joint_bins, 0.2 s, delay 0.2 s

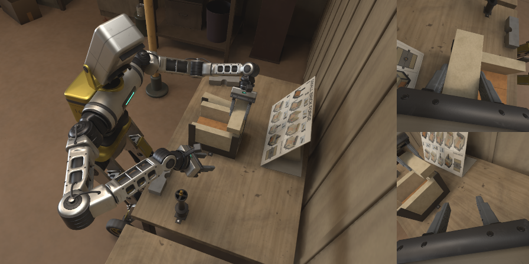R joints 109 65 -105 125 -101 38 24, 469 -131 275, 56 56 -61, 70 -71 0, 52. L joints 60 35 -33 73 91 -101 117, 527 195 211, -3 -63 -78, -100 4 1, 57. Torso joints 398. Base. Camera 583 -723 1193, -16 61 -78, 96 29 3

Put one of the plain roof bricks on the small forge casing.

128 128 128 128 128 128 128 120 124 127 127 128 126 132 126 108 128 128 128 128
